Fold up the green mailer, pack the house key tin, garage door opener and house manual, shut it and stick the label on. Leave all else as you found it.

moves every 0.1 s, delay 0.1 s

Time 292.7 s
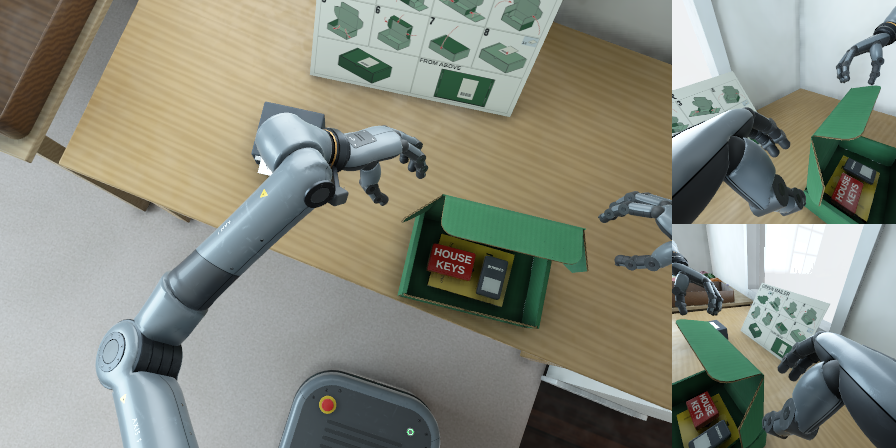C581 R612721280448585493471490595053t517512624i527582625m506582624r484583621e641678172 L526721302540584464425507434054t517488624i527418625m506418625r484418621e435703234

R505503500498497500500
hold
L500500499
hold
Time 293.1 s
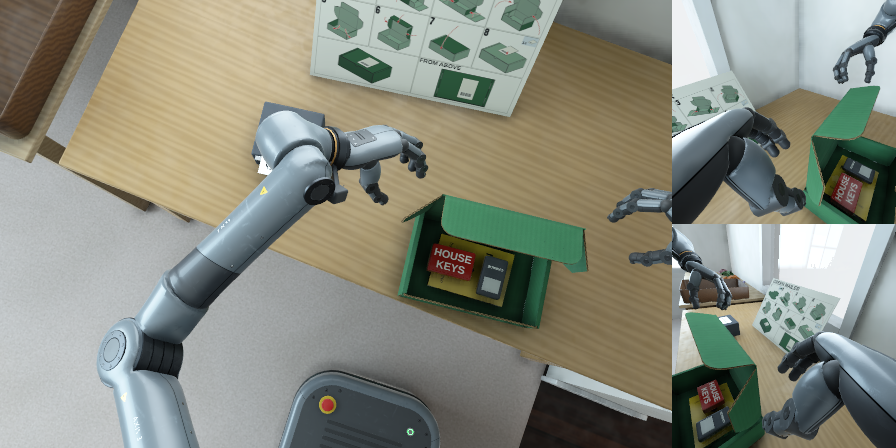C581 R616722281448584485463494593053t517512624i527582625m506582624r484583621e639680178 L526721302540584463425507434054t517488624i527418625m506418625r484418621e435703235

hold
hold
L500501500
L500501500
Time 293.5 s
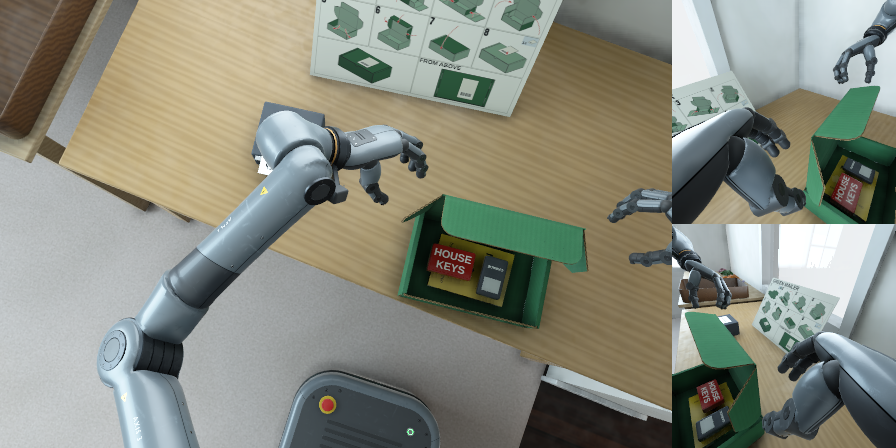C581 R616722281448584485463494593053t517512624i527582625m506582624r484583621e639680178 L526721302540584463425507434054t517488624i527418625m506418625r484418621e435703235

hold
hold
R491510497503500499500 L509510494502500499500
R482519493505500499500 L518519487505500499500
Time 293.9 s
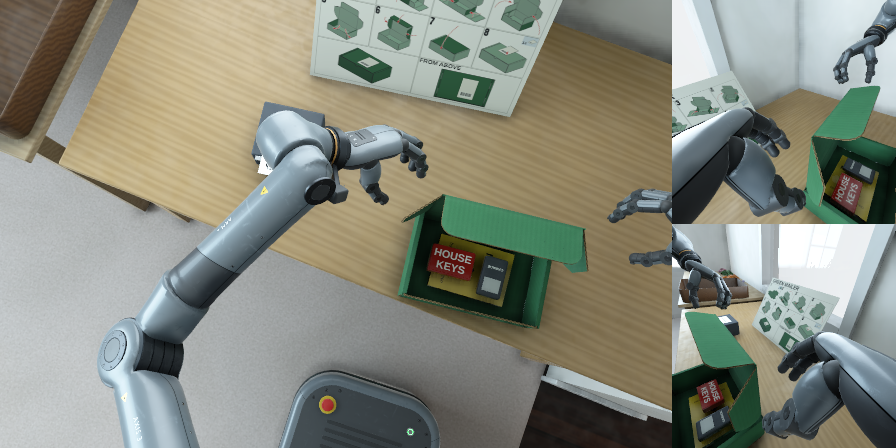C581 R616722281449585486464493593053t517512624i527582625m506582624r484583621e639680178 L527721302540584464425507434054t517488624i527418625m506418625r484418621e435703235

R478517494504500499500 L521517485504500499500
R478510499503500499500 L522510488503500499500
R476506503 L523506492
R476505506 L524505493
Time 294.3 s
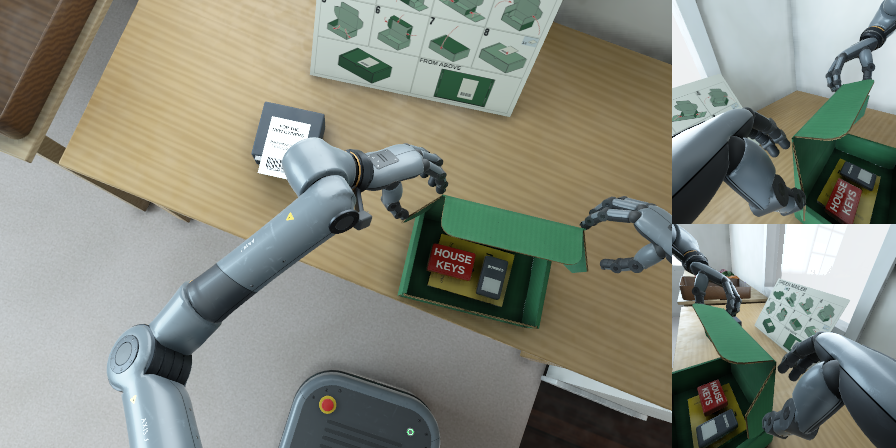C581 R605729279450586491463489592053t517512624i527582625m506582624r484583621e639683174 L538727296541586468425512435056t517490624i527418625m506418625r484418621e438708233

R476504506e498499507 L524504494
R478504504501500500500e499498504 L523504492501500500500
R484505495506500499500e504498489 L514506486506500499500t501495500i500502500m500501500r500505500
R489508484511500497500 L503508481512500497500t501491500i500505500m500503500r501506500
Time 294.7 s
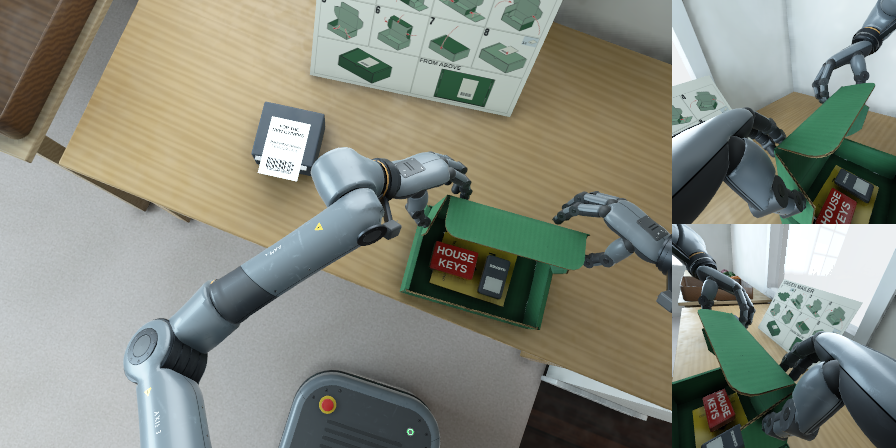C581 R596730281450586492463487592055t516511624i527582625m506582624r484583621e639683175 L546729294541586470425513435057t516491624i527418625m506418625r484418621e442709234

R493510479514500497500 L496510478514499496500t501488499i500506499m500504499
R494512479515500497500 L494512478514499496500t501492500i500504500m500502500
R496516481514501497500 L495517481514500496500i500505500m500503500r500504500
R497518484514501496500t501502500 L495520484514500496500t501498500i500504500m500501500
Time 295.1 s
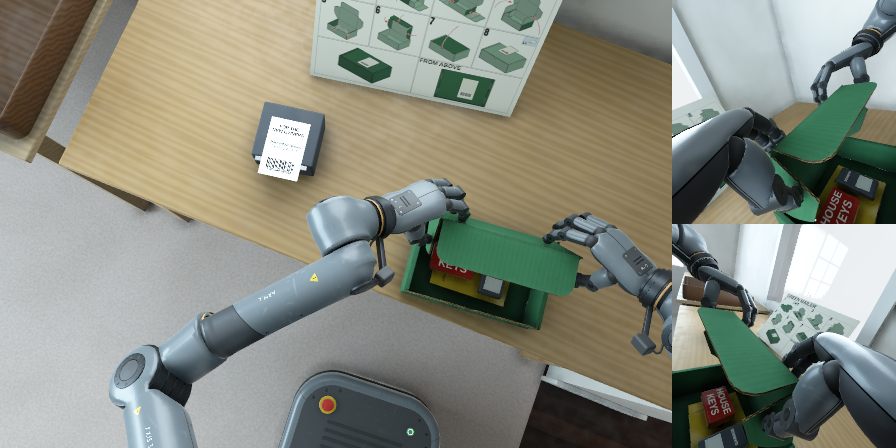C581 R593734273454588510462470588055t516511624i527582625m506582624r484583621e642684164 L545732286546588488427530439048t516484623i527419625m506421624r485423621e436715224

R499520486513500497500 L495522485513500497500t501500500i500503500
R500521487512500497500 L494523487512500497500t501501500i500502500
R501522489512500497500 L493524489511501497500t501501500i500501500
R502521491511500497500 L493523492511500498500t500501500
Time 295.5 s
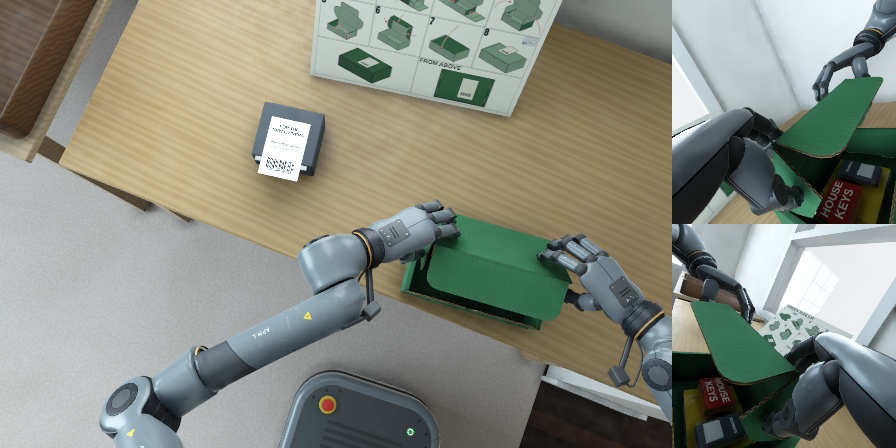C581 R593743266459586530460454579054t517511624i527582625m506582624r484583621e642690151 L542742280551586507429546448048t516485623i527420625m506422624r485427621e430721210

R502514495 L495516496507500499500m500499500
R501506499502500500500
Lt500503500i500499500m500496500r499491500
hold
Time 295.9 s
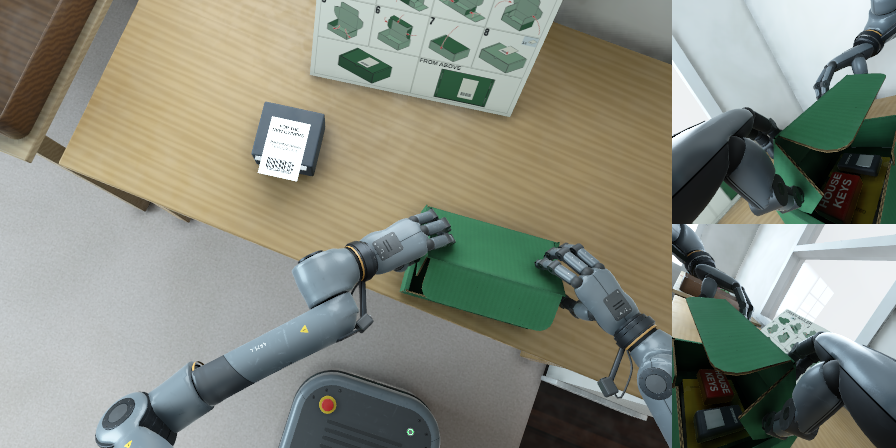C581 R594746265460585535460450576054t517512624i527582625m506582624r484583621e640694148 L542745279552584512429551451049t517486623i527419625m506421624r485426621e429722206

hold
hold
L492497506t500504500i500498500m500496500r500496500
L485490511
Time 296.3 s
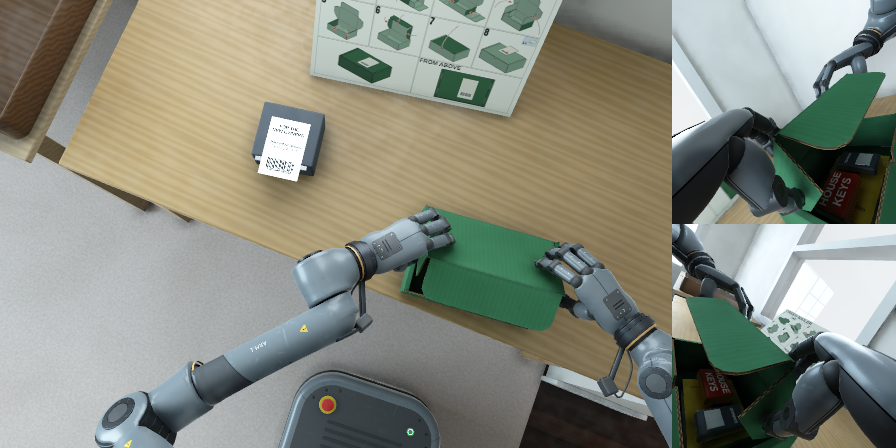C581 R594746265460585535460450576054t517512624i527582625m506582624r484583621e640694148 L541745279552585512429550451054t516488623i527416625m506418624r484418621e429722206

L488484509499497502500
L495480503498493504500
L504476495497489506500
L510472491497486507500
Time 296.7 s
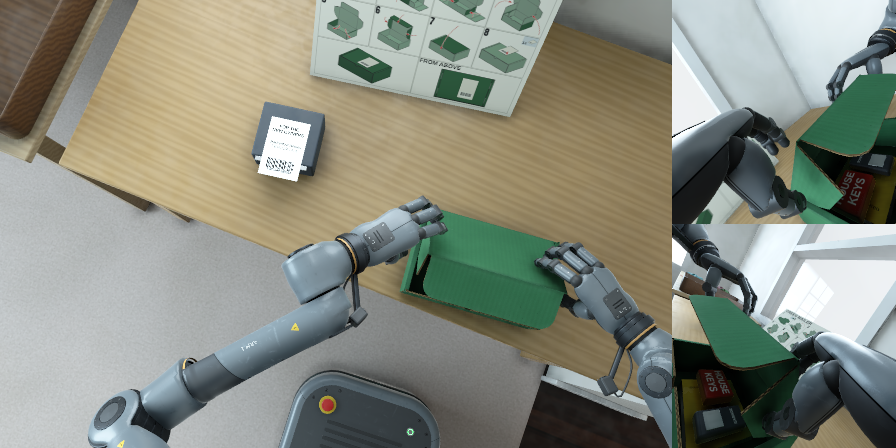C581 R594746266460585535460450577054t517512624i527582625m506582624r484583621e640694148 L537737282547587514431546445060t516492623i527415625m506415624r484415621e427721207

L512471490496485508500
L513471489496484508500
Rt500500499i500498500 L514475488496484508500
L516479487496485508500
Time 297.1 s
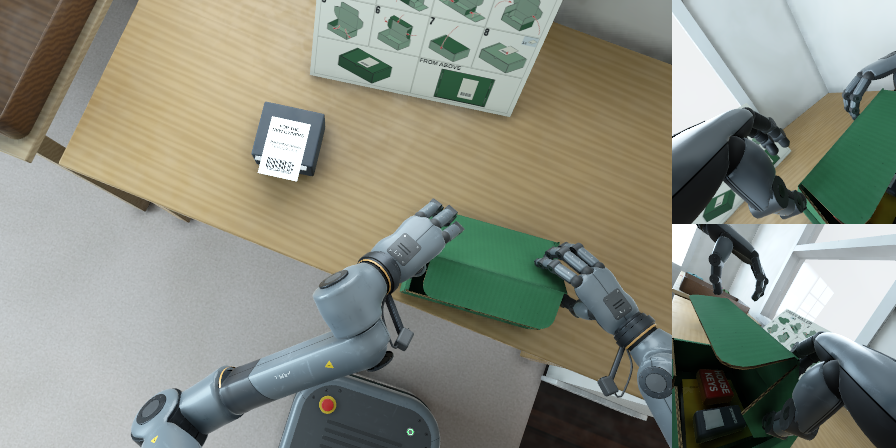C581 R594746266460585535460450577054t517512624i527583625m506582624r484583621e640694148 L542725277534593517441535427060t516492623i527415625m506415624r484415621e440728207

L519489484496485508500
Ri500498500 L522499481496485509500
L525506479496485509500
Rt500501501 L526509479496485508500
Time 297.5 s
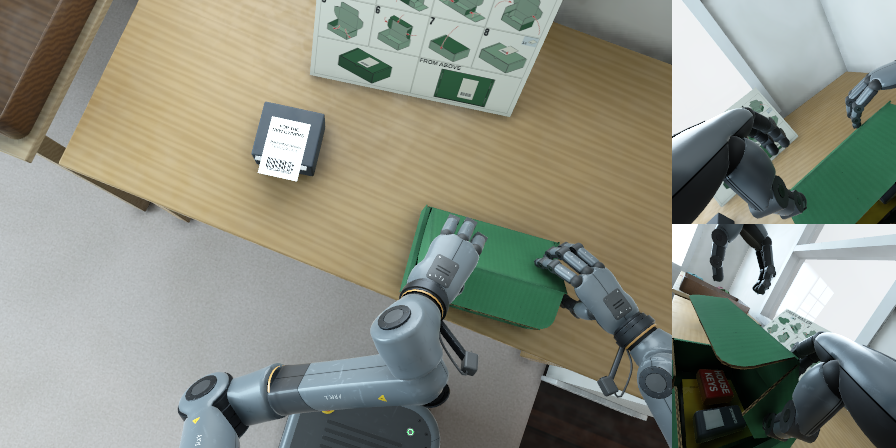C581 R594746266460585535460450577054t517511623i527583625m506582624r484583621e640694148 L550721270518597517456523413060t516492623i527415625m506415624r484415621e456730213

Ri500497500 L526511480496486507500e540495510
L526512482496488507500e533489517
L523514489498493505500e521487520
L520515496e510488517
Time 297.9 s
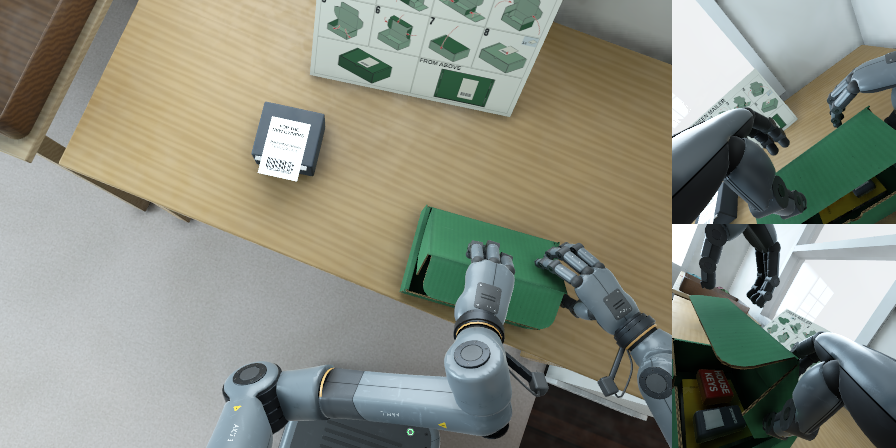C581 R594746265460585535460450577054t516512624i527583625m506582624r484583621e640694148 L562726262504599514473515405060t516492623i527415625m506415624r484415621e474726220

L511511500e504493510
Rt501501500 L503504500
Ri500497500 L500501500
hold
